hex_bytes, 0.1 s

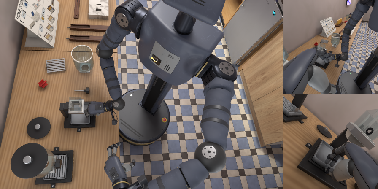R -143 1204 370, -38 93 -1, -92 -38 -11, 5, tips 16 37 123, 24 57 125, 6 57 125, -10 43 56, -22 41 51. L 55 838 99, 39 76 52, 74 8 -67, 76, tips 15 -1 124, 23 -92 125, 7 -92 126, -10 -40 65, -21 -39 59. Base. Camera 2020, 13 91 40, 99 -15 0

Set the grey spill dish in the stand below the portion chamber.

800800800800800800E9180080080080080080080080080080080080080080080080080080080080080034B800800800800800800800800800800800800800800800800800800
